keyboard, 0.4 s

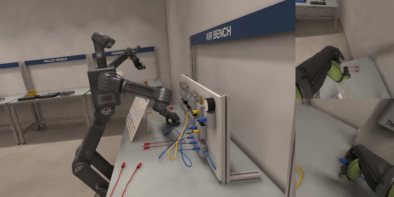R 137 556 1278, 1 95 31, 100 -4 7, 16, tips 17 25 107, 17 69 108, 7 43 74, -10 40 66, -21 39 59. L -35 144 1690, 64 73 -26, 1 -34 -94, 14, tips 17 -27 106, 18 -67 108, 6 -43 74, -9 -41 66, -22 -39 60. Base. Camera 554, -3 25 97, 99 11 0

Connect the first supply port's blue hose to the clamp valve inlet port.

R> f8 w2 x1 L> a1 x1
